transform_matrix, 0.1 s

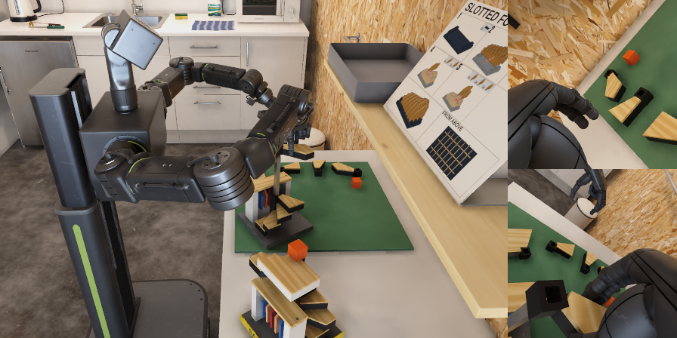R 497 -50 1027, 3 -1 -100, 31 95 0, 26, tips 12 16 104, 19 53 106, 6 56 106, -8 36 47, -19 35 42. L 521 319 911, 14 -4 -99, -96 25 -14, 61, tips 13 -2 105, 20 -76 105, 5 -76 105, -9 -34 55, -18 -33 50. Base. Camera 318 -1010 1561, 6 85 -53, 100 -7 1
right matrix: -0.951 0.309 0.028 0.497 0.309 0.951 -0.007 -0.050 -0.029 0.002 -1.000 1.027; gripper: 0.026; thumb: 0.012 0.016 0.104; index: 0.019 0.053 0.106; middle: 0.006 0.056 0.106; ring: -0.008 0.036 0.047; little: -0.019 0.035 0.042
left matrix: -0.257 -0.956 0.140 0.521 -0.966 0.254 -0.038 0.319 0.001 -0.145 -0.989 0.911; gripper: 0.061; thumb: 0.013 -0.002 0.105; index: 0.020 -0.076 0.105; middle: 0.005 -0.076 0.105; ring: -0.009 -0.034 0.055; little: -0.018 -0.033 0.050
base: 0.000 0.000 0.000

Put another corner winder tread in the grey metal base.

right matrix: -0.949 0.313 0.041 0.497 0.313 0.950 -0.011 -0.051 -0.042 0.002 -0.999 1.016; gripper: 0.011; thumb: 0.014 0.038 0.099; index: 0.018 0.043 0.102; middle: 0.005 0.046 0.101; little: -0.018 0.035 0.042
left index: 0.020 -0.077 0.105
